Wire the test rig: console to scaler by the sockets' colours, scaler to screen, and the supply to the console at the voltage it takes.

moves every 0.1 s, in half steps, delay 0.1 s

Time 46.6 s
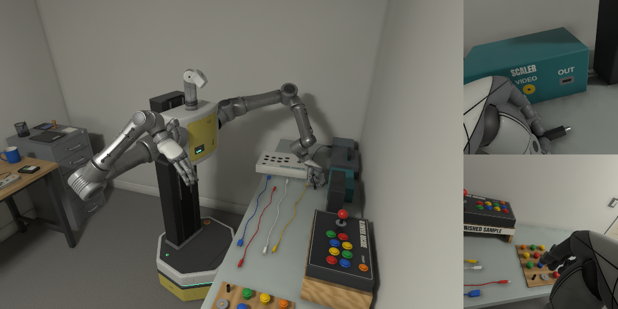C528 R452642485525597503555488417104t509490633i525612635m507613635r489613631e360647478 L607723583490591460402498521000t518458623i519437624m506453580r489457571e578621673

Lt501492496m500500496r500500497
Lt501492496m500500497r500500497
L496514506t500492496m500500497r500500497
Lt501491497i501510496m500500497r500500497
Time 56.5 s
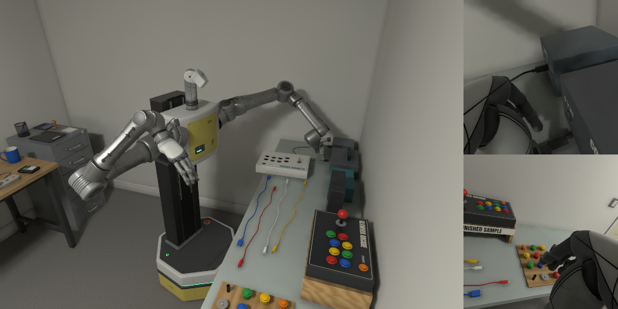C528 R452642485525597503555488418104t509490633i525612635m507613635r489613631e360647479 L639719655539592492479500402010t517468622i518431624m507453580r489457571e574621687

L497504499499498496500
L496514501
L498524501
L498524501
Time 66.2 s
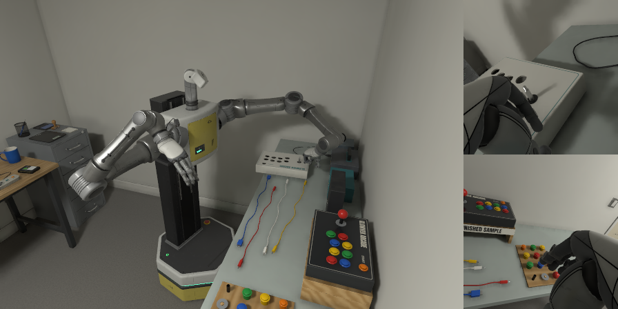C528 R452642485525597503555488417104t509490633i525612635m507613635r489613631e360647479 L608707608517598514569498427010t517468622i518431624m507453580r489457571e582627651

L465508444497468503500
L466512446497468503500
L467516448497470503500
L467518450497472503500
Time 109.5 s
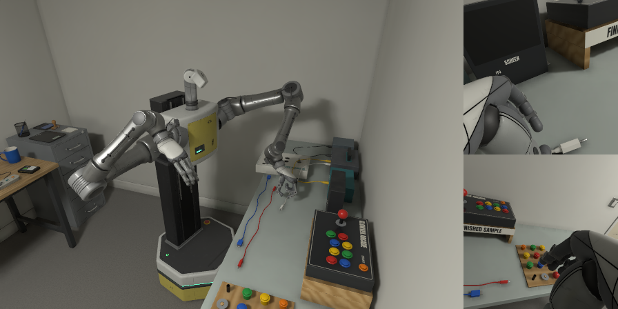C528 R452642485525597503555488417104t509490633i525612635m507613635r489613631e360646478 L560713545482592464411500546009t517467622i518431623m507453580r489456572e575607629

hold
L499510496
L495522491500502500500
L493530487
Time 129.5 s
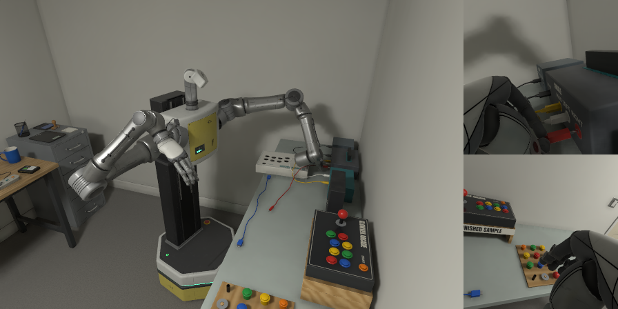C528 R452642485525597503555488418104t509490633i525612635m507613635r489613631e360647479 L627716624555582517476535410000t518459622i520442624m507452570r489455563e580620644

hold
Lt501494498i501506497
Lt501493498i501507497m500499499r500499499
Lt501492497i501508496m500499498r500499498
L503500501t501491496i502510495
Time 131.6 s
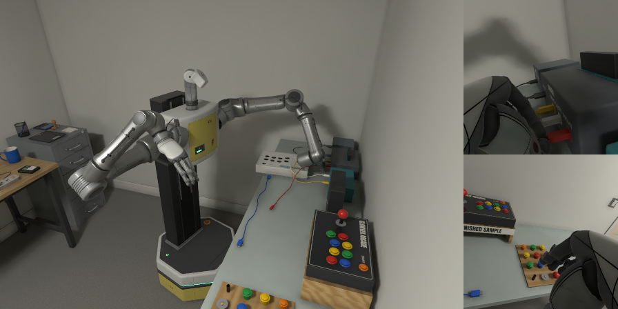C528 R452642485525597503555489417104t509490633i525612635m507613635r489613631e360647479 L630716622555582517476535410000t518460622i519441623m507453572r489455565e581621643

L495498504m500502504r500501505
L493494505t500503500i500497500m500500502
L494486500m499499504
L493474498i500501500
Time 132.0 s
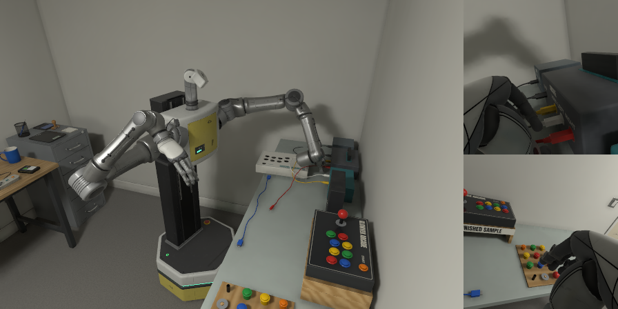C528 R452642485525597503555488417104t509490633i525612635m507613635r489613631e360647479 L629715623555582517476535410009t517468622i518430623m507454577r489456571e581620643

L489460500
L483450500498504501500m500500501
L470462487497514503500
L458480472498526505500
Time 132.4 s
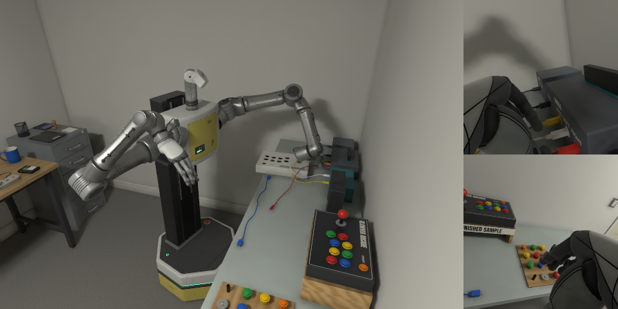C528 R452642485525597503555489418104t509490633i525612635m507613635r489613631e360647478 L626707622555582515473534410010t517468622i518430623m506453580r489456571e579614646

L454492461498532505500
L450500456496536508500
L447502453494536508500
L447502451494536508500
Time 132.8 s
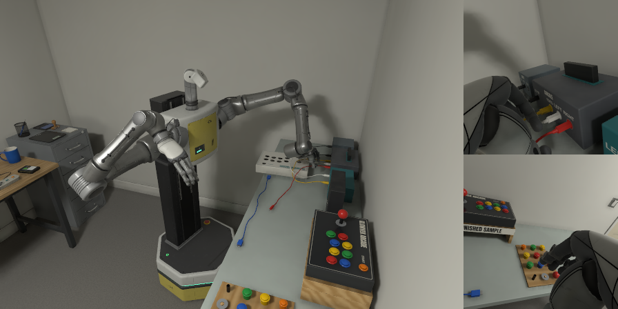C528 R452642485525597503555489417104t509490633i525612635m507613635r489613631e360647479 L617706613553585502453531417010t517468622i518431623m507453580r489456571e578609647

L447500451496536506500e494482483
L446498449496536506500
L444498450494536508500
L447500451494538508500
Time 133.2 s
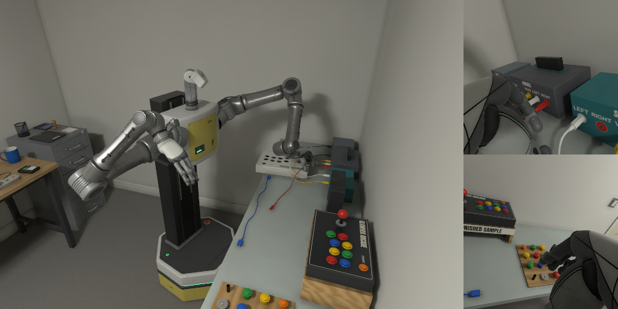C528 R452642485525597503555489417104t509490633i525612635m507613635r489613631e360647478 L603706600546587483428525435010t517468622i518431623m507453580r489456571e577605644

L449500452496538508500
L448500450496536508500
L448500450494536508500
L448498450494536508500e496490489
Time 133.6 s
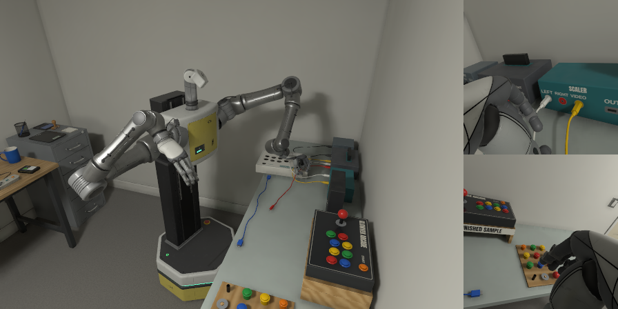C528 R452642485525597503555488418104t509490633i525612635m507613635r489613631e360647478 L591706588534589469412519457010t517468622i518431623m507453580r489456571e576603642

L449498452494536506500e495488487
L449500452494538506500
L449500452494538508500
L450498450494536508500
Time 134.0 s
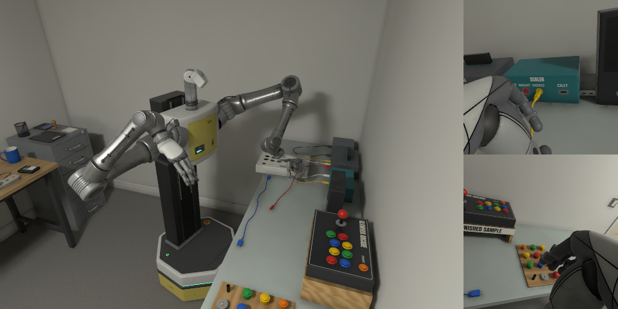C528 R452642485525597503555489417104t509490633i525612635m507613635r489613631e360647479 L580706576519589459402513482010t517468622i518431623m507453580r489456571e575601639

L450500448494536508500
L450500448494536508500e497496484
L450500450494536508500e497496484
L450502450496536506500e498500484
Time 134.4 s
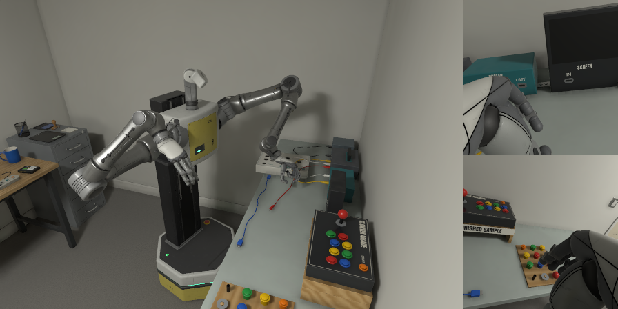C528 R452642485525597503555488417104t509490633i525612635m507613635r489613631e360646478 L568707564502588453401507509010t517468622i518431623m507453580r489456571e574601636

L454506453496534506500e501506485
L457508456494532508500e498510482
L460512459494532508500
L465514461496530506500
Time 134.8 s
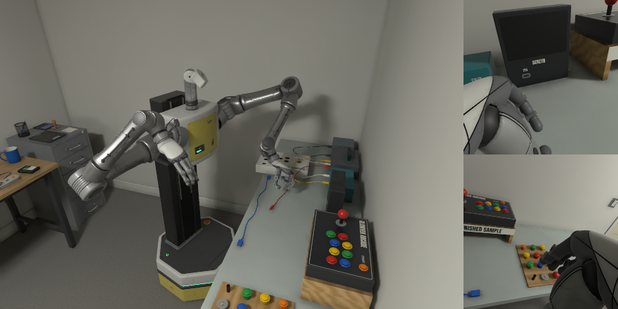C528 R452642485525597503555488418104t509490633i525612635m507613635r489613631e360646478 L557708553485586452406503534010t517468622i518431623m507453580r489456571e573601632

L468516465496526506500e511530494
L472516470496524506500e514540504
L479512478497518503500e513536508
L486508486497512503500e508528504
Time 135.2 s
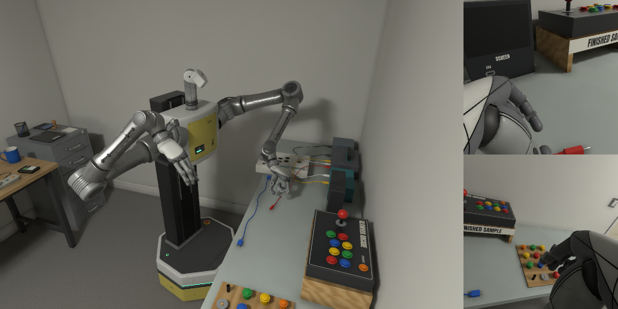C528 R452642485525597503555489418104t509490633i525612635m507613635r489613631e360646478 L549712546473585454414500551010t517468622i518431623m507453580r489456571e575607630

L494504494e506516504
L498500501498502501500
hold
hold
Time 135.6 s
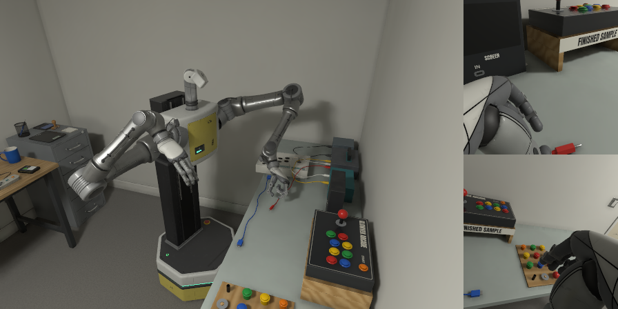C528 R452642485525597503555488418104t509490633i525612635m507613635r489613631e360646478 L548713544470584454416500555010t517468622i518431623m507453580r489456571e576610631

L496510495
L494522489500502500500
L493532486
L492534488
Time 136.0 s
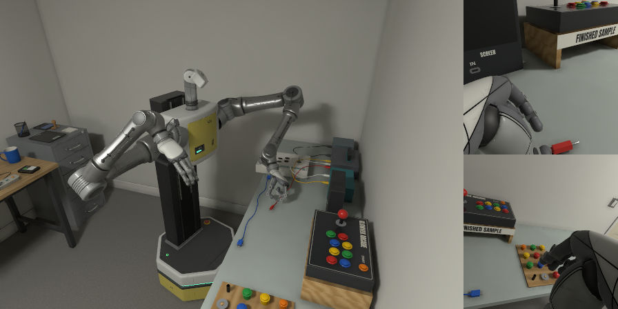C528 R452642485525597503555488417104t509490633i525612635m507613635r489613631e360646478 L547716542470584455417500556010t517468622i518431623m507453580r489456571e577613629

L493532492
L496526495
L497520499
L498516501
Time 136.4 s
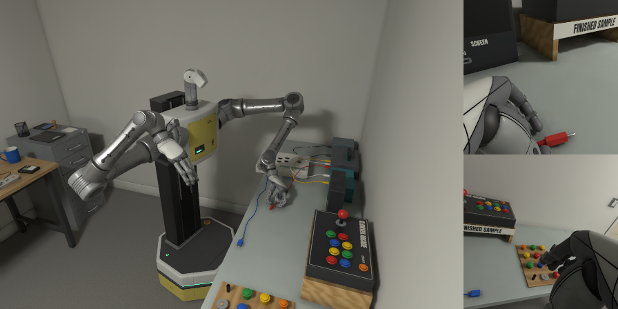C528 R452642485525597503555488417104t509490633i525612635m507613635r489613631e360646478 L546723540470584455417500556010t517468622i518431623m507453580r489456571e577620626

L501508502
Lt500498500i500502500
Lt500495499i501505498m500500497r500500498
Lt500491498i501509497r500500497
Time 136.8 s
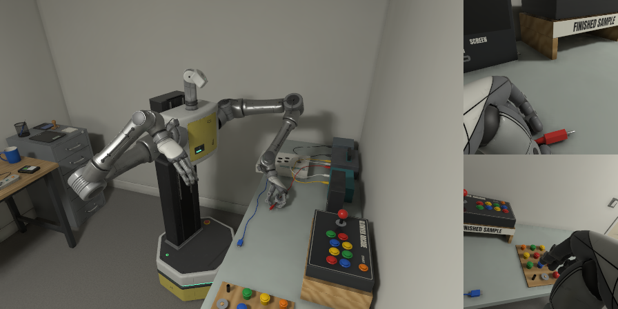C528 R452642485525597503555488418104t509490633i525612635m507613635r489613631e360646478 L546724540470584455417500556009t517467621i518432623m507453580r489456571e578622625

Lt500492498m500500496r500500497
L501504502t500493499i501505498m500500497r500500497
Lt500495500i501504499m500500497r500500497
Lt500496500m500500497r500500497
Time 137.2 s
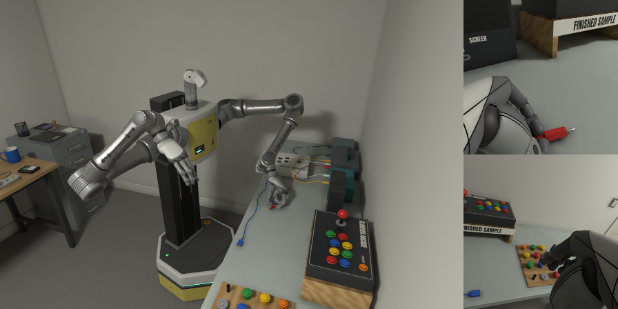C528 R452642485525597503555488418104t509490633i525612635m507613635r489613631e360646478 L546725540470584455417500556000t518460619i519439620m507453575r489456568e578622625

Lt499496500i500504499m500500497r500499497
Lt500495500i501505499m500500497r500499497
L501502502t500495500m500500497r500499497
L502494506t500494499i501505498m500500497r500499497
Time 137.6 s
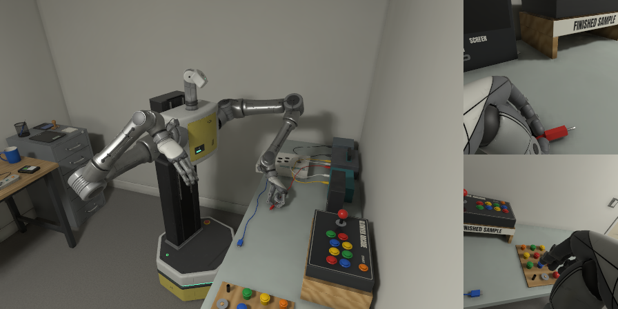C528 R452642485525597503555488418104t509490633i525612635m507613635r489613631e360646478 L546724540470584455417500556000t518460620i520439621m507453571r489455563e578622625

L505484509t500494499i500506498m500499498
L508470512t500494498m500499498r500499499
L512458517500494500500t500498500i500503500m500499499r500499499
L519448523500484500500i500502500m500499500r500499500
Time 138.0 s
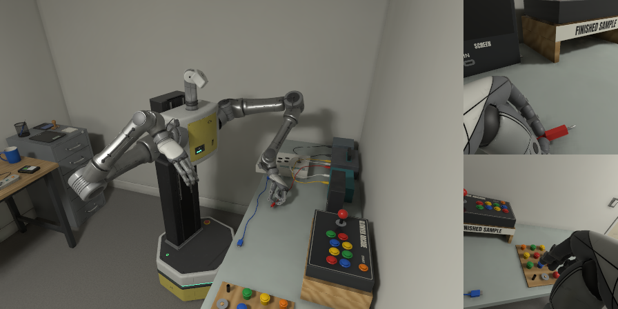C528 R452642484525597503555489417104t509490633i525612635m507613635r489613631e360646478 L547720541470584455416500555000t518459621i519440622m507452568r489454561e578619627

L529444528500476500500r500500501
L535448534503470501500t500496499i500503499m500500501
L541452537503466501500i501504498
L543464538503464501500t500495498i501505498
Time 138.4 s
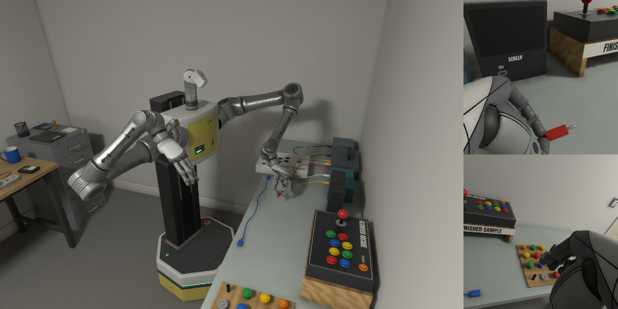C528 R452642485525597503555488418104t509490633i525612635m507613635r489613631e360646478 L554709547479584450407499538000t518459622i519440623m507452569r489454561e577610634

L546480541503462501500t500494497i501506497m500499499r500500499e498484518
L549490542502462499500t500492497i501507497e501492515
L548496540502462499500t501491497i502508496r500499499e502498512
L548498540503462501500t501491497e501502510
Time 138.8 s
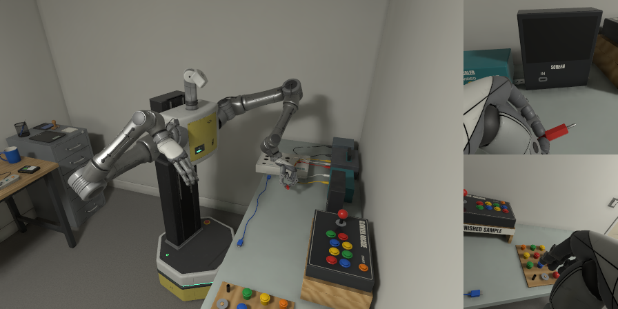C528 R452642485525597503555489418104t509490633i525612635m507613635r489613631e360646479 L565705556493585448401498510000t518459622i519440623m507451568r489454561e577606640

L548498540503464501500t501491497e501502510
L546498541502464499500t501491496i501509496
L546500539504462499500t500493497i500507497
L546500539504462501500t501492497i501508497
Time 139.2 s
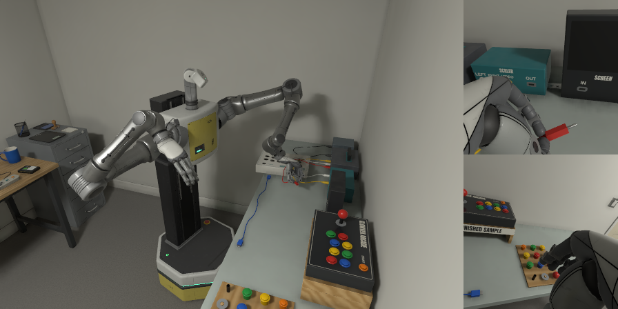C528 R452642485525597503555488418104t509490633i525612635m507613635r489613631e360646479 L576705564507586449402498483000t518458622i520440623m507451568r489453560e577607643

L548500538503462501500t501491496i501509496
L548500538502464499500t500492497i501507497
L546498539502464499500t501493497
L548498538502462499500t500494498i501505498e500502500
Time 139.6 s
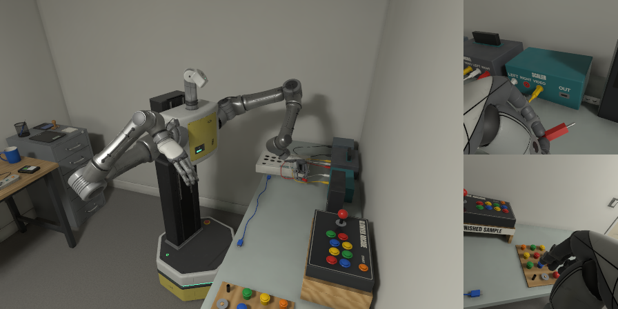C528 R452642485525597503555489417104t509490633i525612635m507613635r489613631e360647479 L587705572520587454410498456000t518459622i519441623m507451568r489453560e578608645

L548498538503462501500
L548498538503464501500t501495498i501504498m500500501r500501501
L548500538502464499500t500496498
L544500535502466499500m500501502
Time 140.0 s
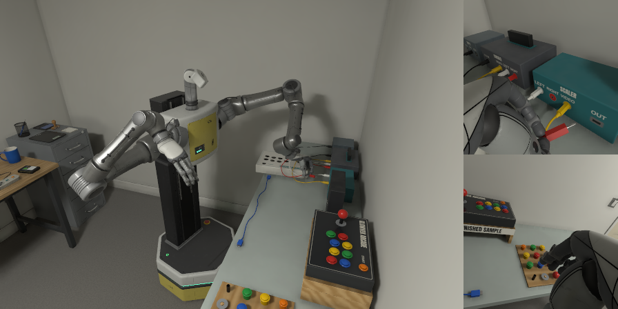C528 R452642485525597503555488417104t509490633i525612635m507613635r489613631e360647479 L598705581531587463426498433000t518459622i519441623m507451568r489454561e578609647

L540498535503466501500i500504499r500500501
L536498530503468501500
L533500527502468499500
L530502523502470499500
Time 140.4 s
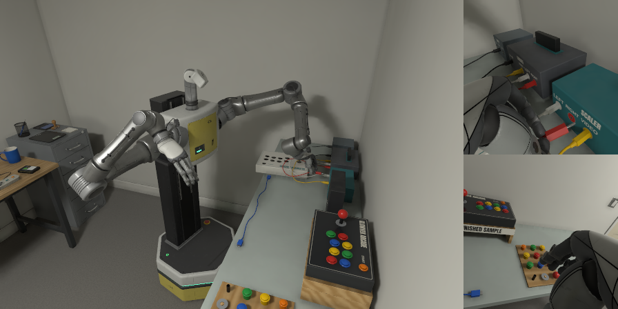C528 R452642485525597503555488418104t509490633i525612635m507613635r489613631e360647479 L607705588539588473445498416000t518459622i519441624m507452570r489454562e579611648

L526506518502474499500
L522522514502478499500
L516536509502482499500i501504498
L510538505502486499500t501495499
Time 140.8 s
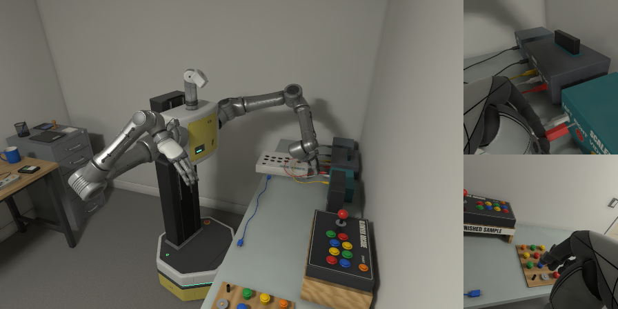C528 R452642485525597503555488417104t509490633i525612635m507613635r489613631e360647479 L613709591543588482462500407000t518459622i519441624m507452570r489454562e579615645

L504534501500492500500
L503530501500494500500
L501526502
L501514502
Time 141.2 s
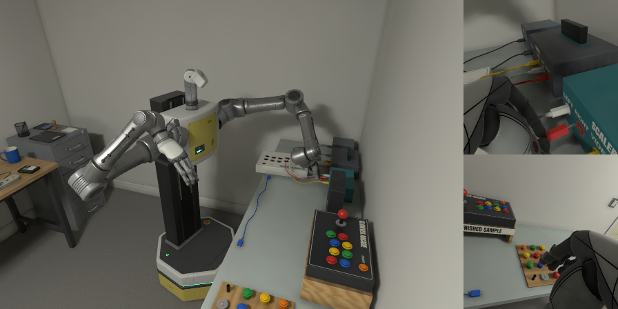C528 R452642485525597503555488418104t509490633i525612635m507613635r489613631e360647479 L614716591544589486468501405000t518459623i519440624m507452570r489454562e580621641

hold
hold
hold
L501498502501500502500
L501498502500500506500
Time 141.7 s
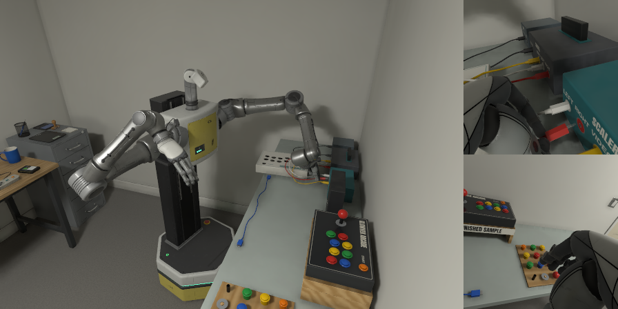C528 R452642485525597503555488418104t509490633i525612635m507613635r489613631e360647479 L614717591544589486468501405000t518459623i519440624m507452570r489454562e581622640

L499496503501500508500
L499496503503502508500
L501496502502502506500
L501498502502502506500
